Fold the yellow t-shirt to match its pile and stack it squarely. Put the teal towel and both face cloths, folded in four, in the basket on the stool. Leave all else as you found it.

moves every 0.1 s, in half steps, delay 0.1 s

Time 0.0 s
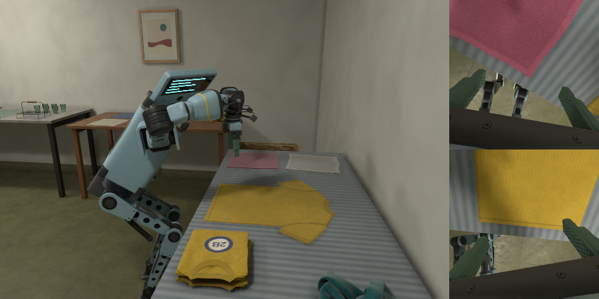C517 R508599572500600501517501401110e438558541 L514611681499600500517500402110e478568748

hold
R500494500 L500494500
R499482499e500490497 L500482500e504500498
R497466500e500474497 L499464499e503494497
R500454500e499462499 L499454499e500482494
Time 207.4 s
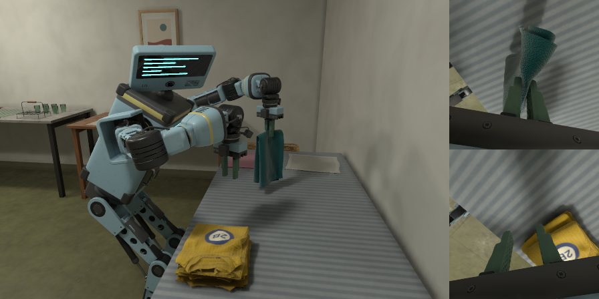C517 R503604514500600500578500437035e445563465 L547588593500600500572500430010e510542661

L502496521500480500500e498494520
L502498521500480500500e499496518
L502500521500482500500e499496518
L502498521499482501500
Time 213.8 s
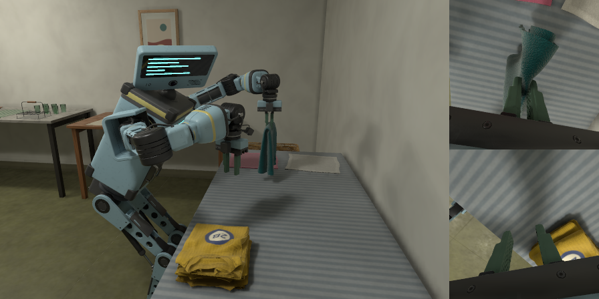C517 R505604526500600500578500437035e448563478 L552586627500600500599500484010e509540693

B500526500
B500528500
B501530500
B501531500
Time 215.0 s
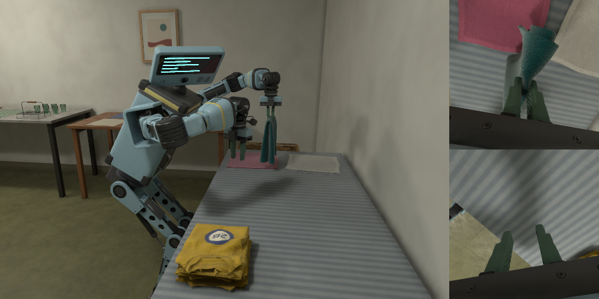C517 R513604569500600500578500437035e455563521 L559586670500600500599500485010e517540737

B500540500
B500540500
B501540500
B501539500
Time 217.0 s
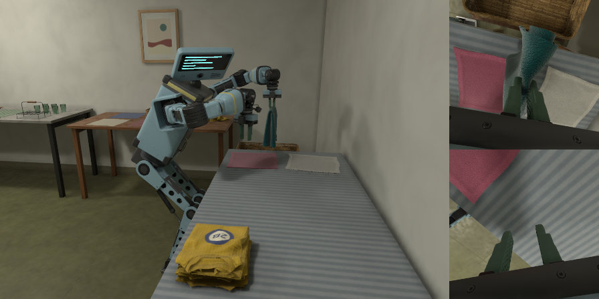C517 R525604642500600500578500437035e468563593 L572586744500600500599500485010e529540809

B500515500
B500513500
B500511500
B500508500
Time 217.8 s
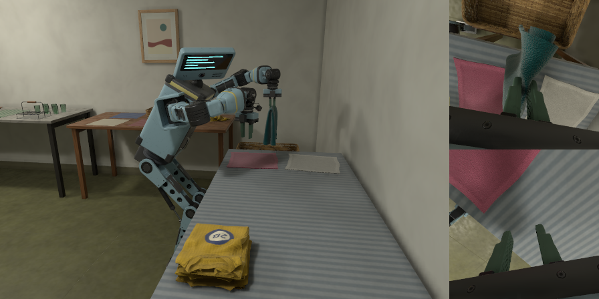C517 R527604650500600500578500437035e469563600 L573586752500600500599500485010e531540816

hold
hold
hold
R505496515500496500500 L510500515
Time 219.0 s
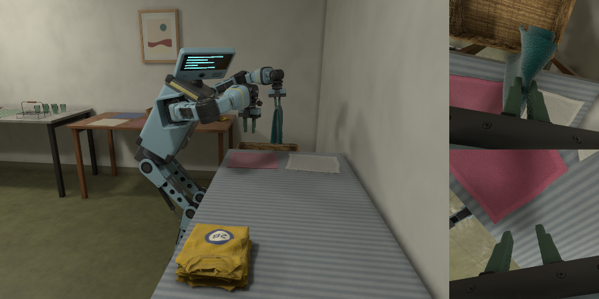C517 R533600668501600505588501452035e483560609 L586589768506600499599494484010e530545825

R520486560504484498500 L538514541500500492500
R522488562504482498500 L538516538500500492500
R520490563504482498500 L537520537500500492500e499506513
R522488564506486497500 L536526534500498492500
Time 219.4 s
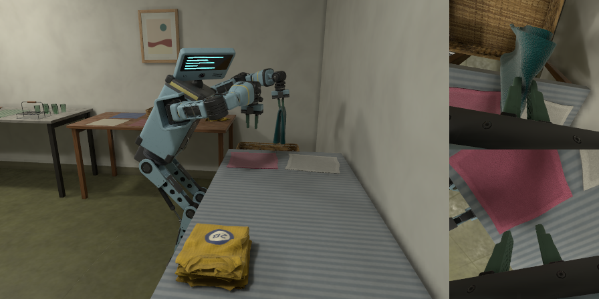C517 R537597681501600508593502464035e493558617 L595592777511599498598488484010e530547828

R522488564508488497500 L535528533498498490500
R520490563510488495500 L534536531498500490500
R520488563510488495500 L532538527500500492500
R520488560508490497500 L531540526500500492500
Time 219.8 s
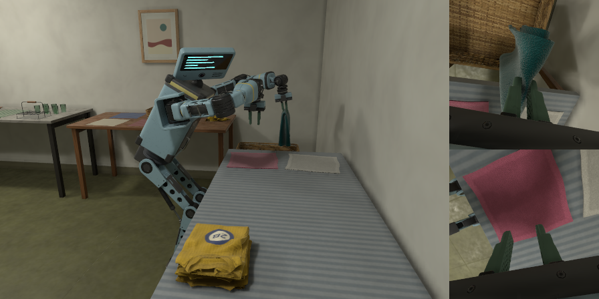C517 R542594697503599514597501474035e500558626 L603600785518598498597482485009e530551831

R519490556508490497500e524492536 L528540523498500493500
R519490553508490497500 L525540520498500493500
R519490550508492497500 L523540516500500492500
R514494546508492497500 L520538513498500493500
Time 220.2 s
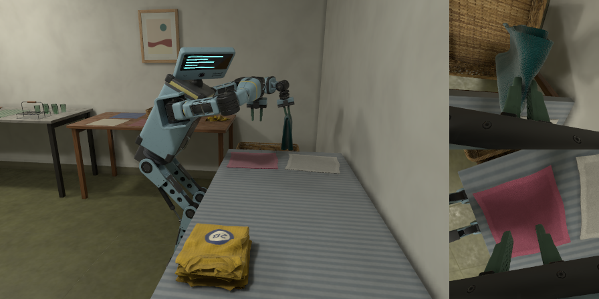C517 R546592708503598520598501480035e505557634 L608608789522597497596477485009e530556832

R513494539507494498500 L517530511498500493500
R508496524504496498500 L509518505
hold
hold
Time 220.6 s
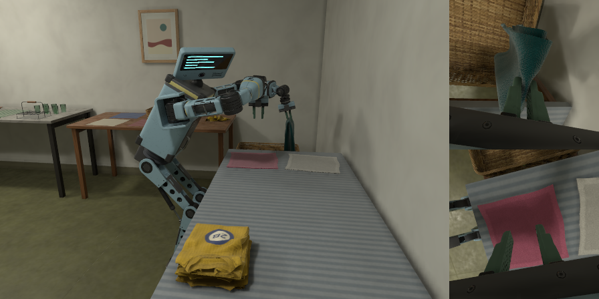C517 R548591715504597524599500484035e507557637 L611614791526597496595474485009e531559833

hold
hold
hold
hold
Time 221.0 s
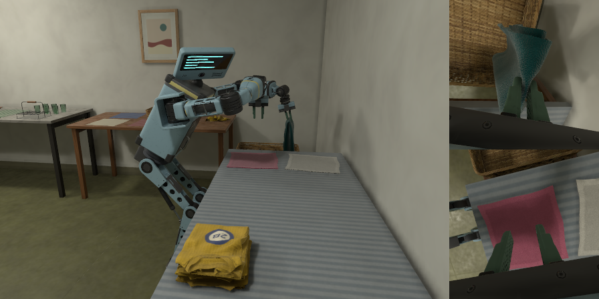C517 R548591715504597524599500484035e507557637 L611614791526597496595474485009e531558833

hold
hold
hold
hold
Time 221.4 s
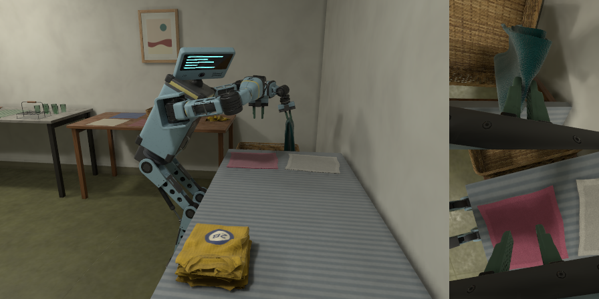C517 R548591715504597524599500484035e507557637 L611614791526597496595474485009e531558833

hold
hold
L503502506
L506504511500500497500
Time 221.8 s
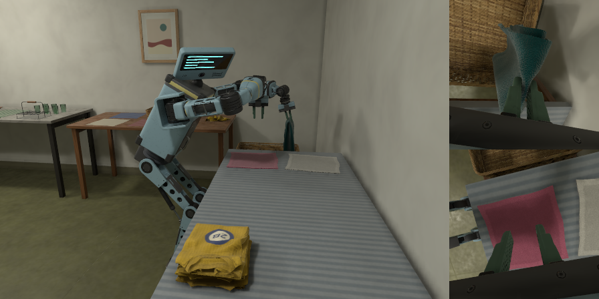C517 R548591715504597524599500484035e507557637 L611614791526597496595474485009e531559833

L506508514498500496500
L505508513498500496500
L505510513500500494500
L506512514500500494500
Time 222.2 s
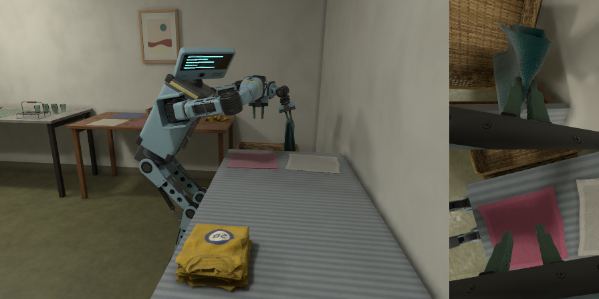C517 R548591715504597524599500484035e507557637 L612616793528596496595472485009e530560835

L508514515498500496500
L508514515498500496500
L505516515500500494500
L505516515500500494500
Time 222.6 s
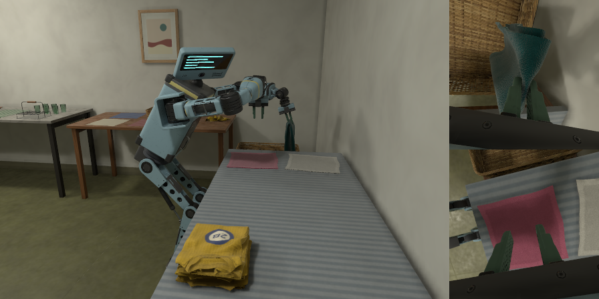C517 R548591715504597524599500484035e507557637 L614619797531595495594469485009e529562838

L506518517500500494500
L506522517500500494500
L505524518498500496500
L506522520497500494500
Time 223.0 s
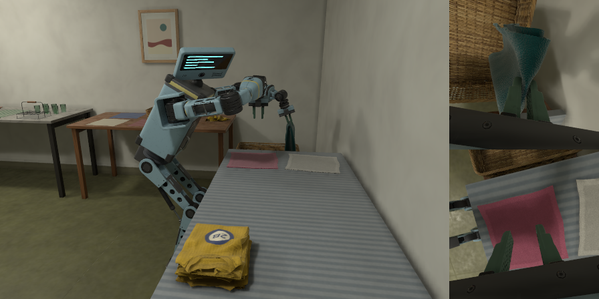C517 R548591715504597524599500484035e507557637 L615623800534594495593465485009e528564840

L505524518500500494500
L503528520500500494500
L504534523
L504538523
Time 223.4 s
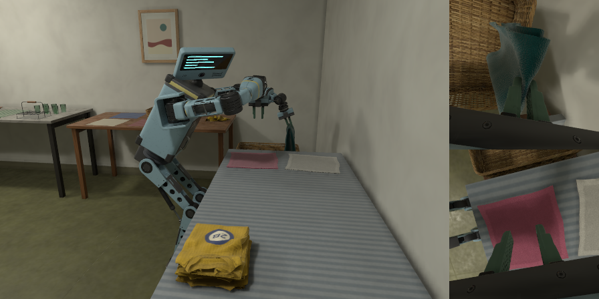C517 R548591715504597524599500484035e507557637 L616630805537593494591462485009e527568843

L502540521
L501540520
L498536517500500500500
L492528514
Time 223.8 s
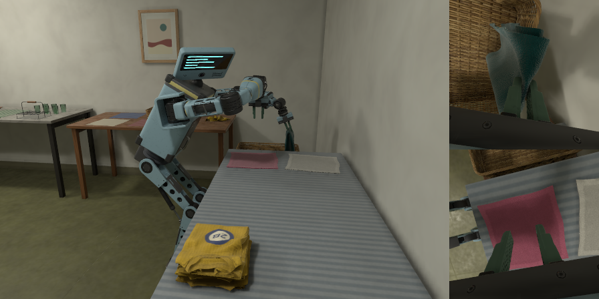C517 R548591715504597524599500484035e507557637 L616638809537593494591462485009e526572844

L479522511500500503500
L469520507e491496519
L462520503500500503500
L459516503500500503500
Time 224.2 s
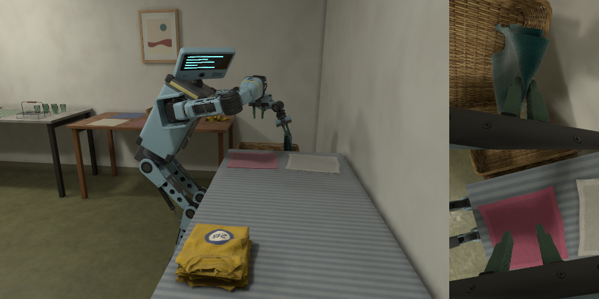C517 R548592715504597524599500484035e507558637 L611644811535593494592464485009e524572848

L461516504500500503500
L462520505500500503500
L463522504500500503500
L463520504500500503500
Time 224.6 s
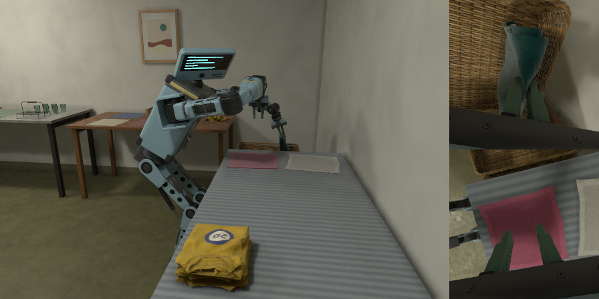C517 R548591715504597524599500484035e507558637 L603647812533594495593466485009e520572853

L463520507
L462522505500500503500
L462524505
L465522505500500503500
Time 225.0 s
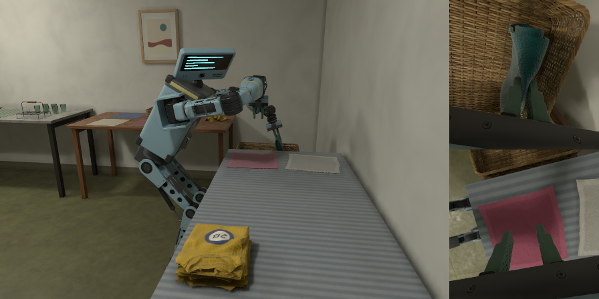C517 R548591715504597524599500484035e507558637 L594652813532595495593468485009e516574857

L468522505
L468524505
L469526504
L469528504e485502513
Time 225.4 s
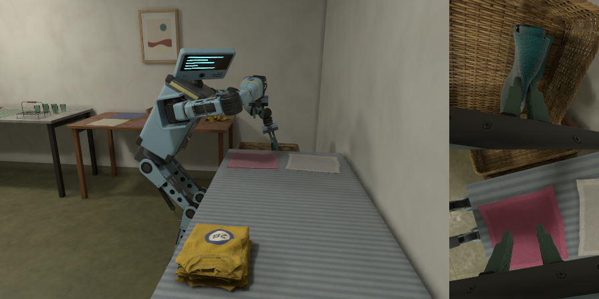C517 R548591715504597524599500484035e507558637 L587657815531595495594468485009e512575861

L470528505500500497500e486502512
L472528504
L472530504
L473528505499500499500
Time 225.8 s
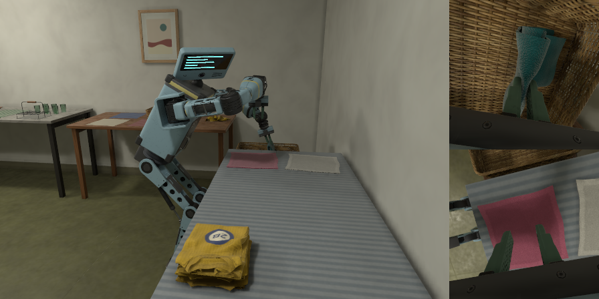C517 R548591715504597524599500484035e507557637 L581664816532594495593467485009e509577863

L476528505
L477526504500500497500
L479526502
L479524502500500497500
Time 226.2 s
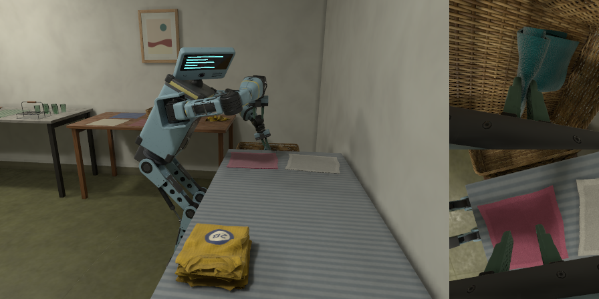C517 R548591715504597524599500484035e507557637 L576670817534594495593466485009e507579865

L480524503498500496500
L483520503498500496500
L490512502
L497504500
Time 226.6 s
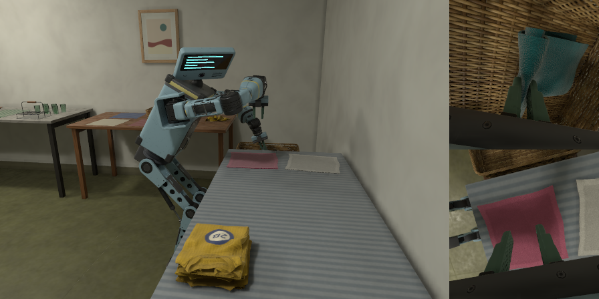C517 R548591715504597524599500484035e507557637 L572674817536593494592464485009e505581866

hold
hold
hold
L493508502500500497500
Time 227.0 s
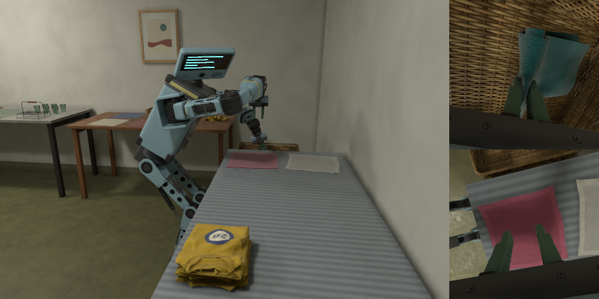C517 R548591715504597524599500484035e507557637 L571675817536593494592464485009e505581866

L487518502
L484522502498500496500
L487518502500500494500
L487518502
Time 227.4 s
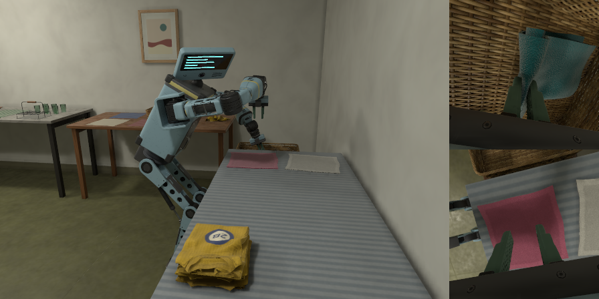C517 R548591715504597524599500484035e507557637 L569679818539592494591461485009e504583867

L487518502500500497500
L487518502498500496500
L490516502
L492514503500500497500
